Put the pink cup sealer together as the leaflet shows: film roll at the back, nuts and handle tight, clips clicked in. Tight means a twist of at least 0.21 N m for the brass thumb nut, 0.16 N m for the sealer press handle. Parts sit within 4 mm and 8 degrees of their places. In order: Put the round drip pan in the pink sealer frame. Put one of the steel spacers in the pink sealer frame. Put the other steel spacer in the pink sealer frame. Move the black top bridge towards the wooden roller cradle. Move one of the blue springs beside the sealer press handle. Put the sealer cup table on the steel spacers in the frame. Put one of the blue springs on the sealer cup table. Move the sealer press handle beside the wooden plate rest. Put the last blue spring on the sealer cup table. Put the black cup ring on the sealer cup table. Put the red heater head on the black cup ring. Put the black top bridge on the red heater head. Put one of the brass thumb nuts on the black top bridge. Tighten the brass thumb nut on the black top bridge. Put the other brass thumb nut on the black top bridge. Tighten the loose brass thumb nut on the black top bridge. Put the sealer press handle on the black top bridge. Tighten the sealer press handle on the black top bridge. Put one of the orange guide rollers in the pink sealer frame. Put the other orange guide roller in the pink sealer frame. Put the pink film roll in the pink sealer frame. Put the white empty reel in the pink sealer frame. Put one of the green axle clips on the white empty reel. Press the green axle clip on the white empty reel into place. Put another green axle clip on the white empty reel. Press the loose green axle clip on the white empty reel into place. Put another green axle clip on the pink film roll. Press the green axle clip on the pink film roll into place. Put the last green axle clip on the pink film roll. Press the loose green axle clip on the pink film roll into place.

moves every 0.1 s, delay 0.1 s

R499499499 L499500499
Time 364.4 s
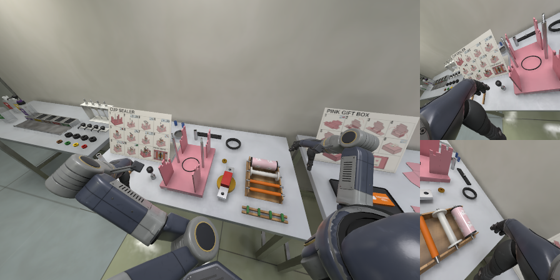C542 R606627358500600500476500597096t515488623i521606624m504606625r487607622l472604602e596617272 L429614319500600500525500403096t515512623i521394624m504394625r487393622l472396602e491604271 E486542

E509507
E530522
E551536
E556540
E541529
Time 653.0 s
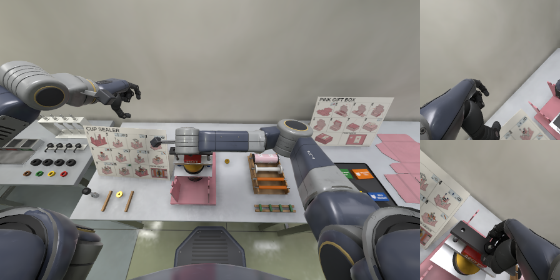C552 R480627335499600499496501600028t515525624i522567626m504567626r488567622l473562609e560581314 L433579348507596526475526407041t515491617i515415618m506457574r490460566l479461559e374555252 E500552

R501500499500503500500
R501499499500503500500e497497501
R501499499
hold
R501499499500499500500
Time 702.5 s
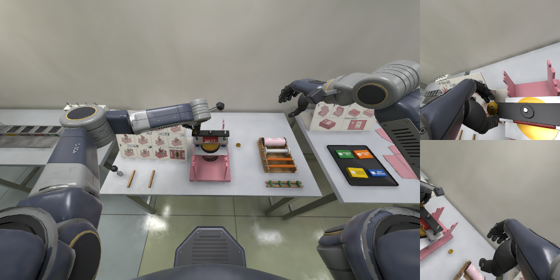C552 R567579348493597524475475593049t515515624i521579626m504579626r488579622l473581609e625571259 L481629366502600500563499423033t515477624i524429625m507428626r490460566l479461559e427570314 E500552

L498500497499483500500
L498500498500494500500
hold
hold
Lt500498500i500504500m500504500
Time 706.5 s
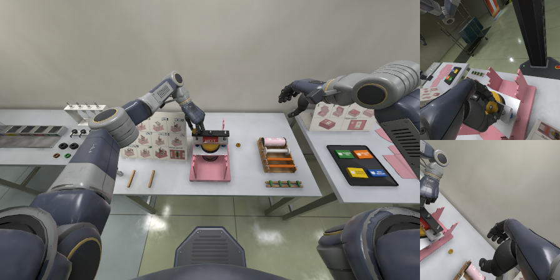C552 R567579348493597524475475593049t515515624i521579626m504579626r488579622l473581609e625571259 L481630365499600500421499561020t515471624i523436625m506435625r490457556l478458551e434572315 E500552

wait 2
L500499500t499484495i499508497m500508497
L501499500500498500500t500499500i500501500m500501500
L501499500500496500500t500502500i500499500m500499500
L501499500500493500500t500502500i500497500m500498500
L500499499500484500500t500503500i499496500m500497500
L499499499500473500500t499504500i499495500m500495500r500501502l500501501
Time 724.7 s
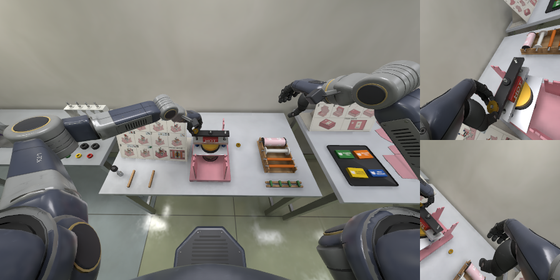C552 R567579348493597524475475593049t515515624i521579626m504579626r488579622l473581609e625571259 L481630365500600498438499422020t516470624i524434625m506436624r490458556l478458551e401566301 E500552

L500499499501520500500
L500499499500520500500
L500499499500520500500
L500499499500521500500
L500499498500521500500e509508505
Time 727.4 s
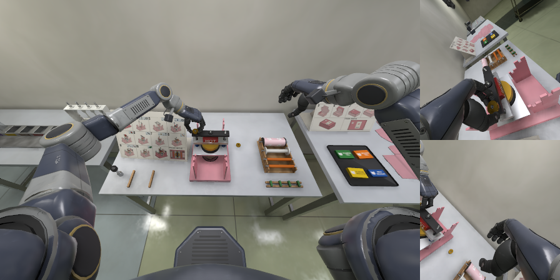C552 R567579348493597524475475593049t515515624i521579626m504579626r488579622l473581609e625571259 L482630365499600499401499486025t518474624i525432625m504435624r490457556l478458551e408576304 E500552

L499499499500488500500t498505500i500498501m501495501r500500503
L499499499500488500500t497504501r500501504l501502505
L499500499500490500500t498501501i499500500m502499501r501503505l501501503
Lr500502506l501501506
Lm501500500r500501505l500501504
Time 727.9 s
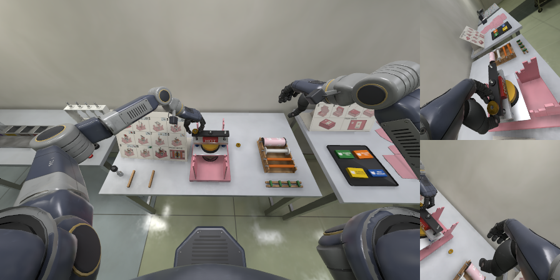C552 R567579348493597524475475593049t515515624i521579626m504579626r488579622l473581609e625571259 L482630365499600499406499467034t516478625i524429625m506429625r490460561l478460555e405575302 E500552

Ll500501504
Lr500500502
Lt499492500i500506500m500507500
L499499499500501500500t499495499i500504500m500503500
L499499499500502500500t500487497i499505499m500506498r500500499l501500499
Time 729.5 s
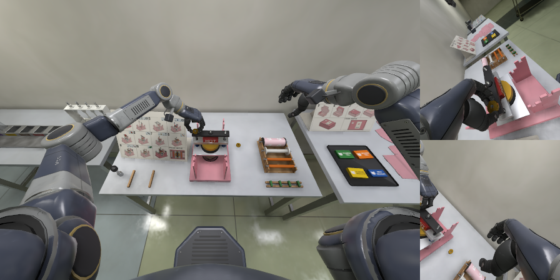C552 R567579348493597524475475593049t515515624i521579626m504579626r488579622l473581609e625571259 L481630366499600499401499487020t518470624i524434625m505437624r490460560l479460554e409576304 E500552

L500499498501507500500
L500499498500512500500
L501499498499516500500t498469487r500499498l500499499
L501499498500519500500
L500499498500520499500
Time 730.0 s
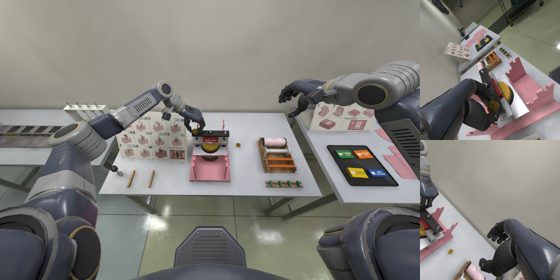C552 R567579348493597524475475593049t515515624i521579626m504579626r488579622l473581609e625571259 L481630366499600499400499506019t520470624i524435625m505437624r490458557l479459552e415577307 E500552

L500499498500520500500t494469486i498516495m501513494r499499499l500499499e522495511
L500499498500520500500
L500499498500518500500t491469487
L500499498500514500500
L500499498500510500500t488470487m501512495
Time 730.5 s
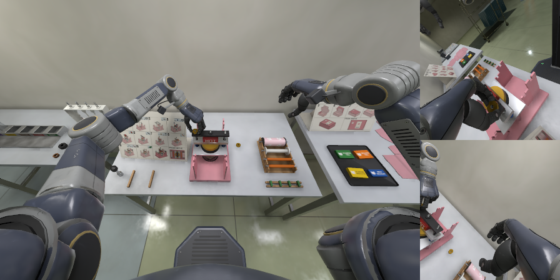C552 R567579348493597524475475593049t515515624i521579626m504579626r488579622l473581609e625571259 L481630365499600500408499538018t523469624i524435625m505438624r490457556l478458551e424575312 E500552

L500499498500506500500
Lt487469486
hold
Lt486469486i498515495
Lt493481493i499509497m500508497
Lt498497500i500502500m500501500
L500499499t500501500i500499500m500499500
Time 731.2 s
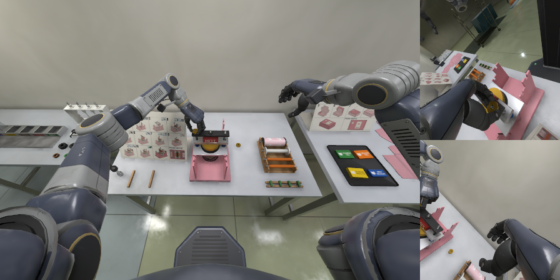C552 R567579348493597524475475593049t515515624i521579626m504579626r488579622l473581609e625571259 L482630366499600500410500544019t523470624i524435625m506437625r490457556l478458551e426574313 E500552

Lt499502500i500497500m500497500
Lt498503500i500496500m500496500
Lt497506500i500494500m500493500r500501502l500501501
L499499499t493511500i500492500m500491500r501503503
Lt493509500i500495500m500492500r500502506l501502505
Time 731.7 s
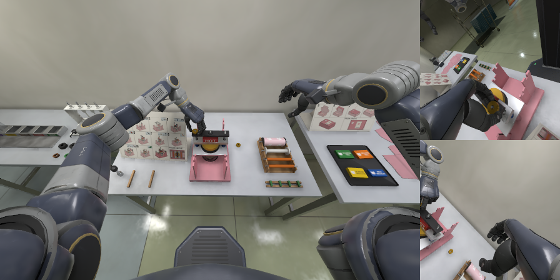C552 R567579348493597524475475593049t515515624i521579626m504579626r488579622l473581609e625571259 L482630366499600500411500545031t523476624i524429625m506431625r490458557l478459551e427574313 E500552

Lt494505500i500497500r500501504l501501504
Lt497500500r500500503l501501506
Lr500500502
L498500498r500500502l500501504
Lr500500502l500500502
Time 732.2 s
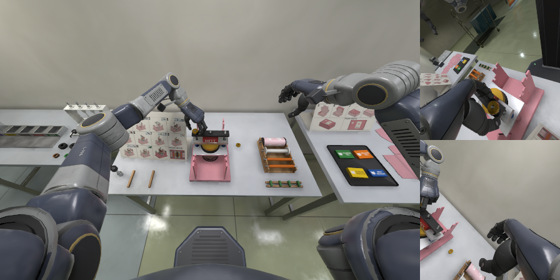C552 R567579348493597524475475593049t515515624i521579626m504579626r488579622l473581609e625571259 L482630366499600500411500545042t516482624i524425625m506424625r490460563l479461558e427574313 E500552

Lr500500502
L499499498r500500502
Lr500500502
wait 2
Le504508499
Le506514498
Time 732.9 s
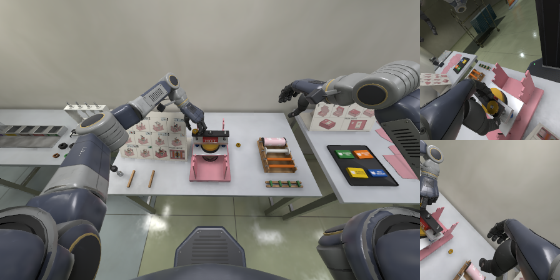C552 R567579348493597524475475593049t515515624i521579626m504579626r488579622l473581609e625571259 L481630366499600500411499545042t516482624i524425625m506424625r490460566l479461560e427576313 E500552

L500500498e507514498
Le508512498
hold
Le504504499
hold
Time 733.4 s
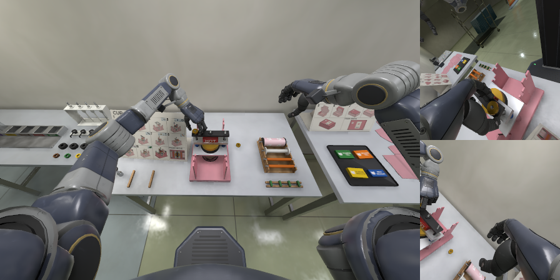C552 R567579348493597524475475593049t515515624i521579626m504579626r488579622l473581609e625571259 L481630365499600500411500545042t516482624i524425625m506424625r490460566l479461560e429581312 E500552

hold
L499499499
hold
L498493498500498499500
L494479497501494499500
L488471496501489498500
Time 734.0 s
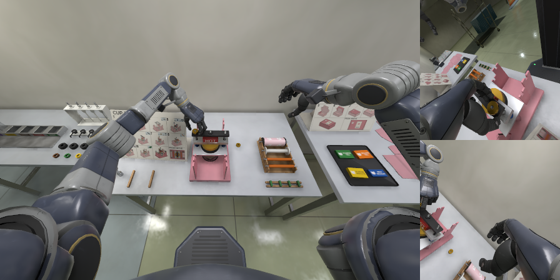C552 R567579348493597524475475593049t515515624i521579626m504579626r488579622l473581609e625571259 L481627365500600499410500543042t516482624i524425625m506424625r490460566l479461560e426581311 E500552

L481472493501483497500
L476477491501478496500
L475479490502476496500
L476479490502476496500e466510474
L476479490501476496500e469507474
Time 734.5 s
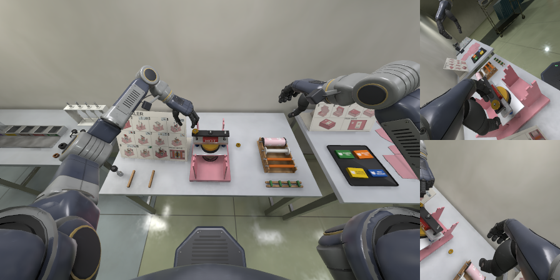C552 R567579348493597524475475593049t515515624i521579626m504579626r488579622l473581609e625571259 L471614362505600504400505507042t516482624i524425625m506424625r490460566l479461560e407587299 E500552

L476480490501476496500
L477479490502477496500
L477479490502477496500
L476479491501476496500
L476480491501476497500e483502477
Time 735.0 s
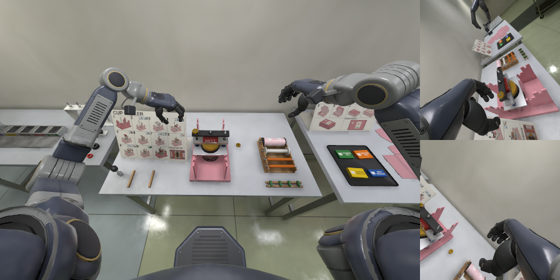C552 R567579348493597524475475593049t515515624i521579626m504579626r488579622l473581609e625571259 L458602357509599511408513463042t516482624i524425625m506424625r490460566l479461560e394591284 E500552

L477480490501477497500e484500478
L477479490502477496500e486500479
L477479490502476496500
L477479490501476497500
L477479490501476497500
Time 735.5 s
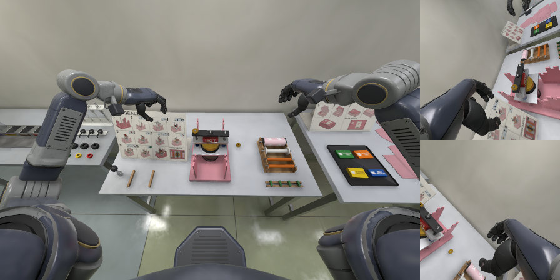C552 R567579348493597524475475593049t515515624i521579626m504579626r488579622l473581609e625571259 L445591353510598518435520427042t516482624i524425625m506424625r490460566l479461560e387591273 E500552

L478480491502477496500
L479481491502478497500
L481483492501481497500e492490491
L486487494501486498500
L491492495500491499500
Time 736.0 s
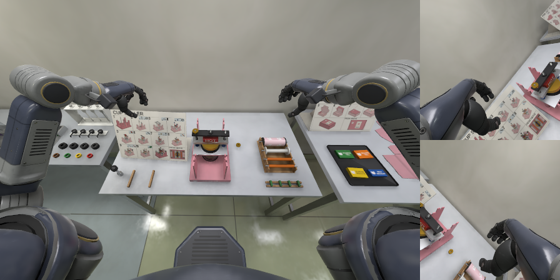C552 R567579349493597524475475593049t515515624i521579626m504579626r488579622l473581609e625571259 L434581349507597524470525408042t516482624i524425625m506424625r490460566l479461560e383588267 E500552

L496496497500495499500
hold
hold
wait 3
L501499499
hold
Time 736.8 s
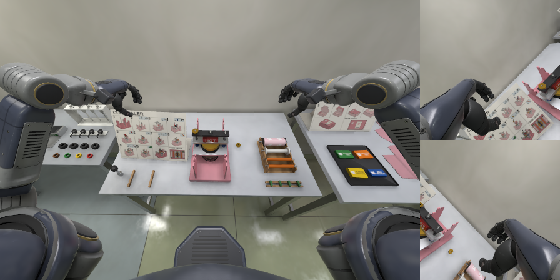C552 R567579349493597524475475593049t515515624i521579626m504579626r488579622l473581609e625571259 L432580348507597525476526407042t516482624i524425625m506424625r490460566l479461560e383587267 E500552

hold
L500500499
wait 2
Rt499495501i501506501m500503500r500496499
Rt499486501i501513501m500511501r500479490l502488499
Rt500478500i502521500m501520501r501464471l505469488
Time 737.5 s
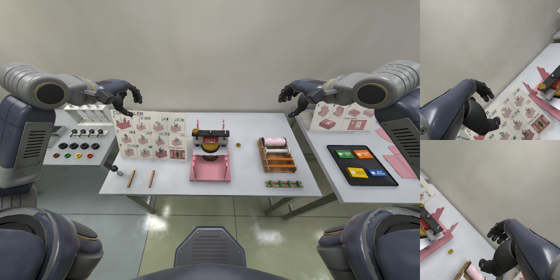C552 R567579349493597524475475593059t515510625i521585627m504583626r488571619l473578609e625571259 L433580348507597525476526407042t516482624i524425625m506424625r490460566l479461560e383587267 E500552

Rt500478498i502520498m502523500r502468454l506461467
Ri502513497m502517498r502484457l504472457
Rr501497475l501490465
hold
Rr500500498
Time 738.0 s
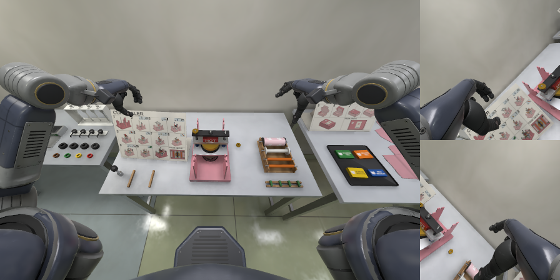C552 R567579349493597524475475593096t515488623i524603625m506606625r490540567l478539562e625571259 L433580348507597525476526407042t516482624i524425625m506424625r490460566l479461560e383587267 E500552

R499505501t500506501i500495500m500493500r500500499l501500498
R497520508499499500500t500511501i500490500m500487500r500500499
R494535514497499499500t500513501m500487500
R492544518497499499500t500513500i500495498m500487500e493516512
R490547519497499499500t500512500i500493499m500487500
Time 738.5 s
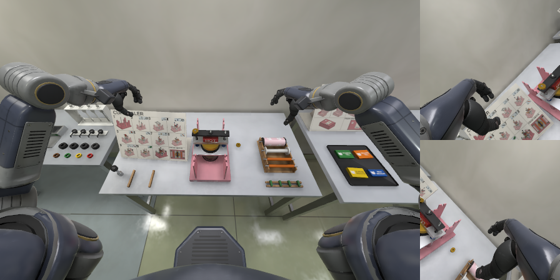C552 R565593354494598521473478594075t515502624i523592626m506592625r490540566l479539560e623577263 L433580348507597525476526407042t516482624i524425625m506424625r490460566l479461560e383587267 E500552

R490548518497499499500t500504500i500499500m500497500
R490548518497499499500t501515499i500492500m500494499r500500498l500501498
R490549518497499499500t500504500i500495500m500497500r500501500l500501500e487518516
R490549518497499498500r500500501e487515516
R490548519497499499500t500505500i500497500m500497500r500500501e485516517
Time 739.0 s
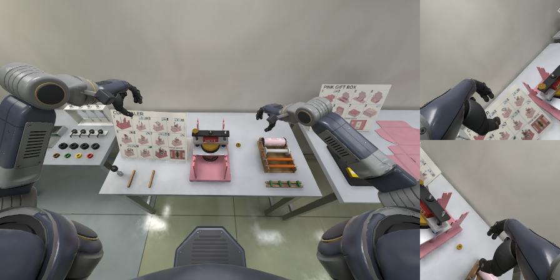C552 R560620365496599514471486595054t515514624i523584625m506582625r490541566l479540560e617587271 L433580348507597525476526407042t516482624i524425625m506424625r490460566l479461560e383587267 E500552

R489548519497499499500t500498500m500499500l500499500e484516518
R490548518497499499500t500498500e483515518
R490548518497499499500e481514519
R490548519498499499500e479513520
R490548519498499499500
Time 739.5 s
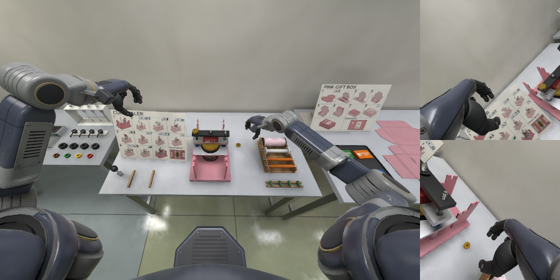C552 R554647375497600507468493594054t515512624i523582625m506581625r490540566l478539560e607595281 L433580348507597525476526407042t516482624i524425625m506424625r490460566l479461560e383587266 E500552

R490548519497500499500
R490547519497500499500
R491544518498499499500
R493538516498499499500e471504521
R494529512e475502518
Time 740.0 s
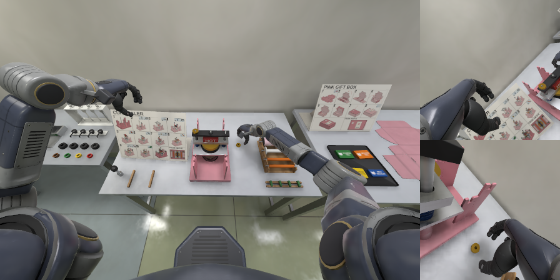C552 R549673385499600500466500594054t515512624i523582625m506581625r490540566l478539560e592600292 L433580348507597525476526407042t516482624i524425625m506424625r490460566l479461560e383587266 E500552

R497518508500500500500
R499508502
R500500500
hold
hold
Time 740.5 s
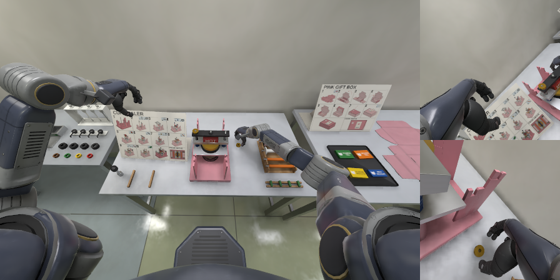C552 R548678387500600500466500594054t515512624i523582625m506581625r490540566l478539560e587601295 L433580348507597525476526407042t516482624i524425625m506424625r490460566l479461560e383587266 E500552

hold
hold
hold
R500498499
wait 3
R501512498500500499500t500507500i500493500m500494500
R501524497t500512500i500488500m500489500
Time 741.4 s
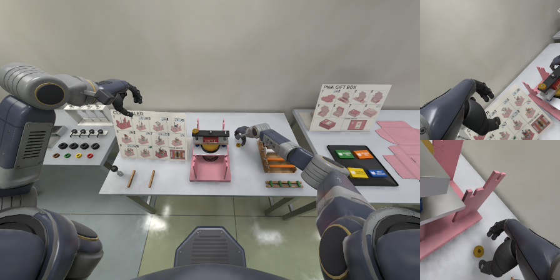C552 R548678387500600500466500594054t515512624i523581625m506581625r490540566l478539560e586601295 L433580348507597525476526407042t516482624i524425625m506424625r490460566l479461560e383587266 E500552

R500526496t500512500i500488500m500489500
R500521498t500511500i500488500m500489500
R500512498500500500500t500510500i500489500m500489500
Rt500507500i500499500m500493501
Rt501502499i500499499m500501500r500500499
